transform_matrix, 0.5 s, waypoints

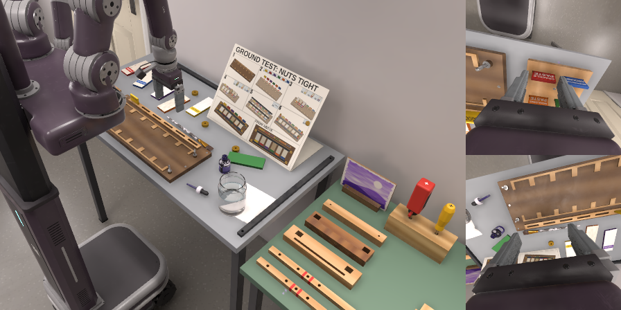R 327 -125 1022, 0 0 -100, 0 100 0, 94. L 227 328 868, 0 0 -100, -1 100 0, 59. Base. Camera -353 -1056 1828, 54 50 -68, 70 -72 2
right matrix: -1.000 0.000 -0.002 0.327 0.000 1.000 -0.001 -0.125 0.002 -0.001 -1.000 1.022; gripper: 0.094
left matrix: -1.000 -0.009 0.000 0.227 -0.009 1.000 -0.001 0.328 0.000 -0.001 -1.000 0.868; gripper: 0.059
base: 0.000 0.000 0.000

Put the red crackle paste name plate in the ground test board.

right matrix: -1.000 0.000 -0.001 0.327 0.000 1.000 0.000 -0.125 0.001 0.000 -1.000 1.022
left matrix: -1.000 -0.014 -0.002 0.227 -0.014 1.000 -0.003 0.328 0.002 -0.003 -1.000 0.859; gripper: 0.007
